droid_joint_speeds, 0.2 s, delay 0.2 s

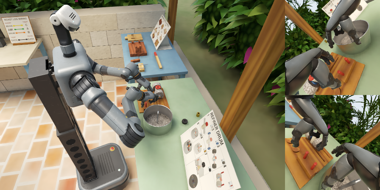R joints 32 61 -77 130 -5 -64 92, 461 -84 129, 15 10 -98, 98 11 17, 94, tips 17 -8 123, 29 102 125, 6 102 125, -13 40 67. L joints 14 31 -44 120 24 -69 15, 473 26 120, 0 0 -100, -72 69 0, 63, tips 17 -7 124, 27 -86 125, 6 -86 125, -13 -40 67. Torso joints 793. Base. Camera 84 -892 1011, 28 68 -67, 92 -39 -2

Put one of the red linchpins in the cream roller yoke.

[0.27, 0.18, 0.01, 0.17, 0.66, 0.04, -0.51, 0.02, 0.000, 0.000, 0.000, 0.000, 0.000, 0.000, 0.000, 0.000, 0.000, 0.000, 0.000, 0.000, 0.02, -0.02, -0.02, -0.02, -0.01, -0.01, 0.01, 0.35, 0.000, 0.000, 0.000, 0.000, 0.000, 0.000, 0.000, 0.000, 0.000, 0.000, 0.000, 0.000, 0.000, 0.000, 0.000, 0.00]
